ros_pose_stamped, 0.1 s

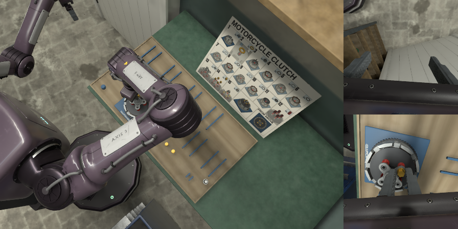R 412 -109 111, 0 0 -100, 99 11 0, 19. L 545 370 126, 0 1 -100, 50 87 0, 110. Base. Camera 221 -412 1056, 21 15 -97, 60 -80 1
right_pose: {position: {x: 0.4116, y: -0.1087, z: 0.1106}, orientation: {x: 0.669, y: 0.743, z: 0.000, w: 0.002}}
right_gripper: {position: 0.0189}
left_pose: {position: {x: 0.5451, y: 0.3704, z: 0.1265}, orientation: {x: -0.259, y: -0.966, z: -0.002, w: 0.001}}
left_gripper: {position: 0.1100}
base: {forward: 0.0000, left: 0.0000, turn_left: 0.000}

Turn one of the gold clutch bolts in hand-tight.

right_pose: {position: {x: 0.4116, y: -0.1087, z: 0.1113}, orientation: {x: 0.473, y: 0.881, z: 0.000, w: 0.001}}
left_pose: {position: {x: 0.5451, y: 0.3706, z: 0.1263}, orientation: {x: -0.259, y: -0.966, z: -0.003, w: 0.001}}
base: {forward: -0.0001, left: 0.0000, turn_left: 0.000}
